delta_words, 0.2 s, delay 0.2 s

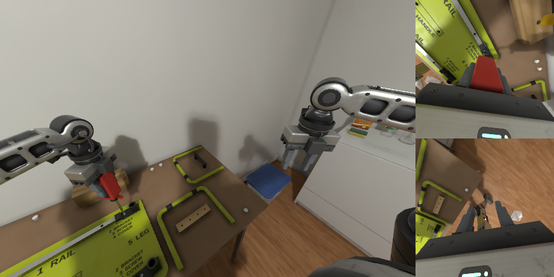R 258 293 299, 0 100 0, 99 0 -10, 46. L -321 373 285, 0 100 -1, 11 1 99, 42. Base. Head -26 34. Camera 559, 0 55 83, 100 0 0

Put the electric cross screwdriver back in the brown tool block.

R right 0 tipaway 0 L right 1 up 48 away 1 tipaway 0 close 40 B500500500
